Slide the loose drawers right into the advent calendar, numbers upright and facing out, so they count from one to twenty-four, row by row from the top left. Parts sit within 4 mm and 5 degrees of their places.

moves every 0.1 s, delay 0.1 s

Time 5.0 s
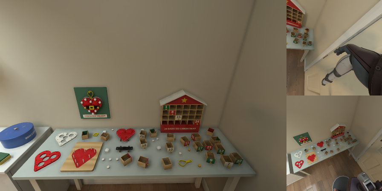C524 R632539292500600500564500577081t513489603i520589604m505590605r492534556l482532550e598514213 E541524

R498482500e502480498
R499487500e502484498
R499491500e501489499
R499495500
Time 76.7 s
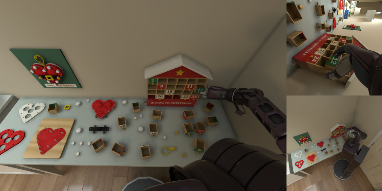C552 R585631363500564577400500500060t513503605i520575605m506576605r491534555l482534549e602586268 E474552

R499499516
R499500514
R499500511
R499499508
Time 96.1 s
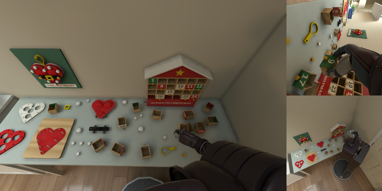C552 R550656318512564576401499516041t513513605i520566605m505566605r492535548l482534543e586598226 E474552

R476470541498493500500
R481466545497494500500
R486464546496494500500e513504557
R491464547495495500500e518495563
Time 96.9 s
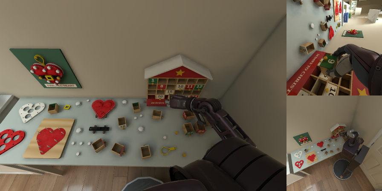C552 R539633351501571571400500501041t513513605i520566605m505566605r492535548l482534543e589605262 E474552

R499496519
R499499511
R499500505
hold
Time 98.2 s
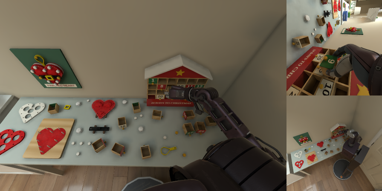C552 R539631360500571571400500501041t513513605i520566605m505566605r492535548l482534543e588604271 E474552

R500500503501498499500
R500500505
R500499506
R499499506
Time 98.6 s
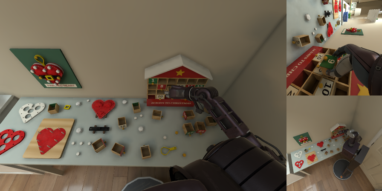C552 R539631362500570571400501499041t513513605i520566605m505566605r492535548l482534543e588603272 E474552

R499499506i500491499r500501499l500501500
R499500505
R499500505
R499500505
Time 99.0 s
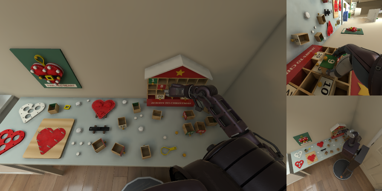C552 R539631364500570571400501499041t513513605i520566605m505566605r492536547l481535543e587603274 E474552

R499499506
R499499506
R499499506
R499500505
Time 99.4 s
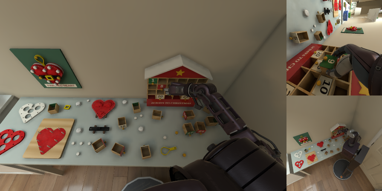C552 R539631367500570571400501499041t513513605i520566605m505566605r492536547l481535543e587603276 E474552

R499500505
R499499506
R499499506
R499500505
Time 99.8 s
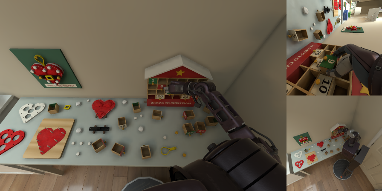C552 R539630369500570571400501499041t513513605i520566605m505566605r492536547l481535543e586603279 E474552

R499500505
R499499505
hold
hold
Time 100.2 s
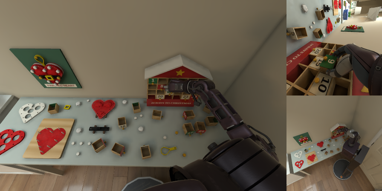C552 R539631371500570571400501499041t513513605i520566605m506566605r492536547l481535543e585603281 E474552

Rt501516497i500493499m499491498
R499500499499500499500t500507499i500497499m500496499
Rt500499500i500501500m500501500
Rt500498500i500503500m500503500
R499499497t500496500i500505500m500505500
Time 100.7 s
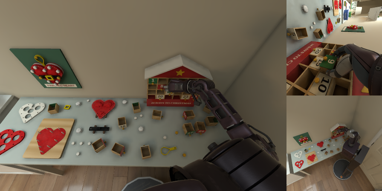C552 R539631371500571571400501499043t513511604i521567605m506567605r492536547l481535543e585603281 E474552

R499499494t500491500i500509500m500509500r500500502l501499502
R499500488501500500500t500493500i499507500m500507500r500499503l500499502
R499501483502500500500r500498506l500498504
R499500482503500500500t500499500r500500504l500499503
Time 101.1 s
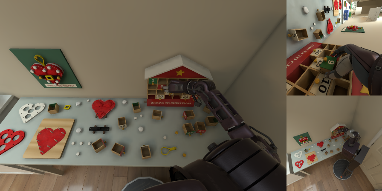C552 R539631369500571571400501499059t512504605i520575605m506575605r492535549l482534544e586603279 E474552

R501500483503501500500r500500502l500500503
R506500489504501500500r500500502
R511501495504501501500
R515501500504500501500r500500502l501500501
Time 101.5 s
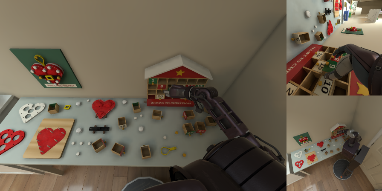C552 R540631363501567574400501500061t512503605i520576605m506576605r492534553l481534548e588604272 E474552

R515501502503500500500r500500502l501499502
R509500506502500499500l500500501
R504499510502501500500l500499501
R500499514
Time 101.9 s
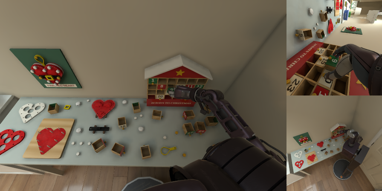C552 R546631364501564577400501500061t512503605i520576605m506576605r492534555l482533550e589603269 E474552

R499500515500500500500
R498500514
R499500511
R499500508
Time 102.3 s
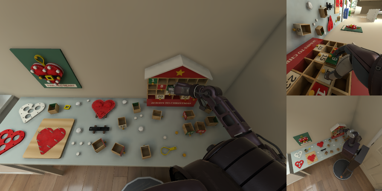C552 R546631369501563577400500501061t512503605i520576605m506576605r492534556l482532550e588603274 E474552

R499499505
hold
hold
hold
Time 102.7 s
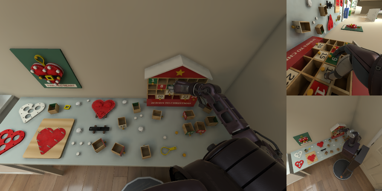C552 R546631372500564577400500500060t512503605i520576605m506575605r492534556l482532550e587603277 E474552

R500500490
R503500477m498501501
R510502464498501500500m499500500
R519503458497501500500
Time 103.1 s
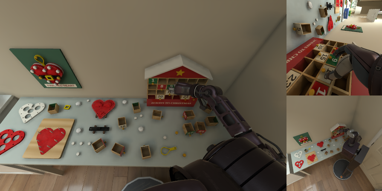C552 R547631367500564577400500500061t512503605i520576605m505576605r492534556l482532550e589603272 E474552

R528506456496501500500
R535508456496502500500
R538510457495503500500
R539511457495503500500
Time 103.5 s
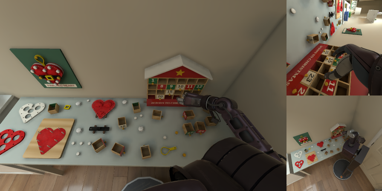C552 R557633351502567574400500502061t512503605i520576605m505576605r492534556l482532550e593600255 E474552

R538513457494502500500
R537516457494502500500
R535517457494503500500
R534519456494503500500
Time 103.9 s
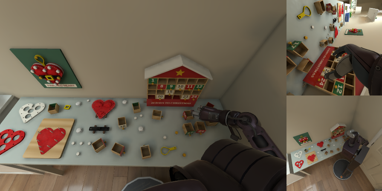C552 R573638333504572569400500505061t512503605i520576605m505576605r492534556l482532550e594596239 E474552

R531520455494503500500
R530521455494503500500
R528523455494503500500
R526525457494503500500
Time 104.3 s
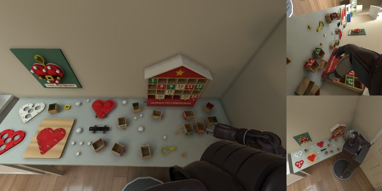C552 R587646315506578563400500510061t512503605i520576605m505576605r492534556l482532550e591593227 E474552

R521526463495503500500
R516527471496502500500
R509525482
R505520491
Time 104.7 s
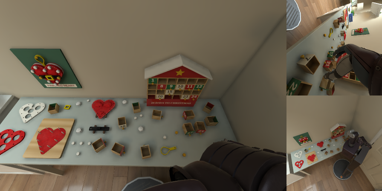C552 R597657300508581557401500513061t512503605i520576605m505576605r492534556l482532550e588593221 E474552

R501514496499500500500
R500509499
hold
hold
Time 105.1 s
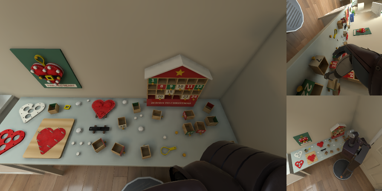C552 R598664297508582557401500513061t512503605i520576605m505576605r492534556l482532550e587596223 E474552

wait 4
R498499501
hold
hold
R499500501
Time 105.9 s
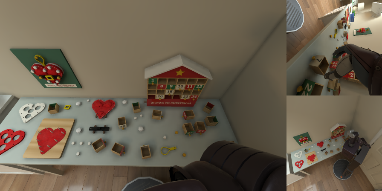C552 R598664297508582556401500513061t512503605i520576605m505576605r492534556l482532550e587596223 E474552

hold
R499501501
R499509500
R499518500
R499523500
R499522500t500504500i500496500m501496500
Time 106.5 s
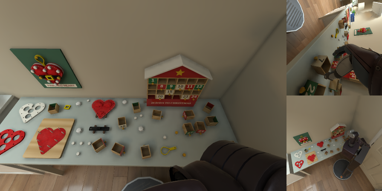C552 R598667297508582556401500513061t512503605i520576605m505576605r492534556l482532550e586598225 E474552

R499517500t500505500i500497500m501497500r500500499
R499511501t500503500i500497500m500497500r500499500
Rt500505500i500497500m500497500r500500499l500500499
Rt500499500i500499500m500499500r500500501l501500500
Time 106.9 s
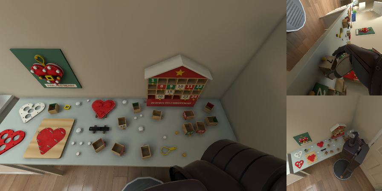C552 R598675297508582557401500513054t513506605i520573605m506573605r492534555l482532550e585601228 E474552

Rt500499500
Rt500504500i500495500m500495500
R499500500t500504500
Rt500504500i500495500m500495500
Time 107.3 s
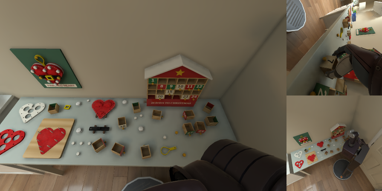C552 R598675297508582556401500513047t513509605i520569605m505569605r492534556l483532550e585601228 E474552

Rt500504500i500495500m500496500r500500499
Ri500498500m500498500
Rt501512499i500496500m500496499r500500498l500500498
Rt501519497i499493499m500493498r500500497
Rm500492498l501500498
Rt501519496i499489498m500490497r500500498l501500498
Rr500500498
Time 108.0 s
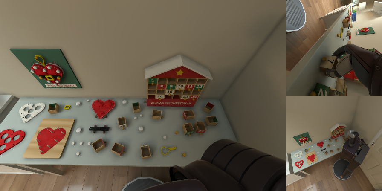C552 R598675297508582556401500513041t513512605i519566605m506566605r492534553l483532548e585601228 E474552

Rr500500498l500500498
Ri500490499m499490498r500500498l500500498
hold
R498498500r500500498l500501498
R496489502e498498494
R493478505e500493489
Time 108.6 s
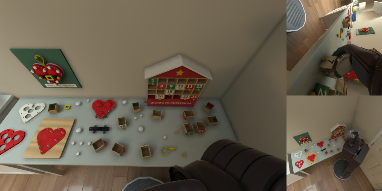C552 R598675297508582556401500513041t512512604i520565606m505565605r492533549l482533545e585601228 E474552

R485468512501500500500t502519497r500501499l500501499
R475464520501499500500
R464467529
R457472535500498500500r499501499l500501499
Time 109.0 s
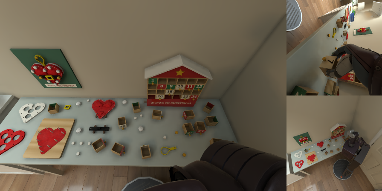C552 R591662303508582557401501513041t513512604i520565606m505565605r492534548l482534543e586597224 E474552

R453476538500497501500
R451478538500497501500e508504521
R450480537
R449480536500498500500
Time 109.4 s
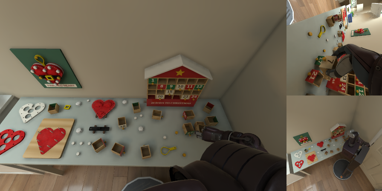C552 R573653317506582557400500510041t513512604i520565606m505565605r491535547l482535543e590596228 E474552

R449480535500497500500
R449479534500497501500
R447479533500498501500
R447480531500498501500
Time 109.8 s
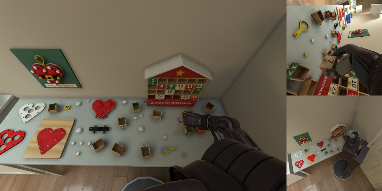C552 R552645331504582557400500506041t513512604i520565606m505565605r491535547l482535543e591600242 E474552

R446480530501498500500
R445480530501498500500
R446480529500498500500
R448481529500498501500
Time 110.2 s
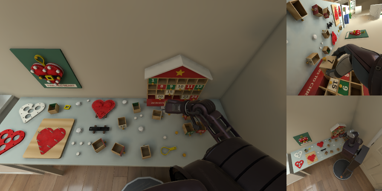C552 R531637343502582558400500504041t513512604i520565606m505565605r491535547l482535543e586608260 E474552

R455484530500498501500
R465487530501498500500
R478491527
R487495522
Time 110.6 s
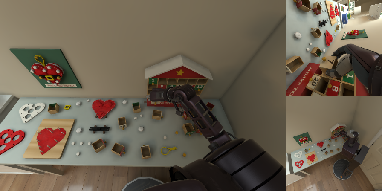C552 R515631355501582558400500501041t513512604i520565606m505565605r491535547l482535543e574613278 E474552

R494498514
R498499508
R499499503
hold
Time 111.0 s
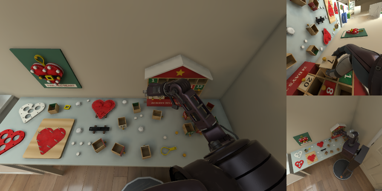C552 R512630361501582558400500501041t513512604i520565606m505565605r491535547l482535543e570612285 E474552

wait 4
R499500498
hold
hold
R500500499
